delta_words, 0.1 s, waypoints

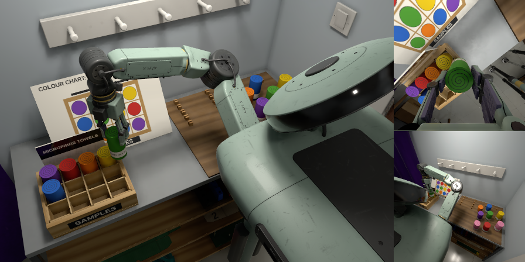R -232 705 644, 1 100 -1, 96 -1 -27, 50. Base. Camera 1709, 2 73 69, 100 -2 0

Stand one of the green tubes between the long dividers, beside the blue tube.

R left 29 near 17 ccw 2 tipleft 1 close 8 B500500500
